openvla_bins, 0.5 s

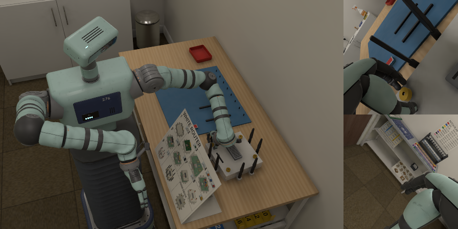R -110 275 1170, -2 67 74, 38 69 -61, 81, tips 13 -10 103, 18 89 104, 3 90 105. L 204 149 1678, -11 68 72, 33 71 -62, 33, tips 13 -17 104, 18 -62 105, 3 -62 105. Base. Camera 1405, 2 -67 -74

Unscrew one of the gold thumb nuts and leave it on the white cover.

128 128 128 128 128 128 255 128 128 128 128 128 128 128 128 128 128 128 128 128 128 128 66 128 123 128 128 134 128 128 133 128 128 128 128
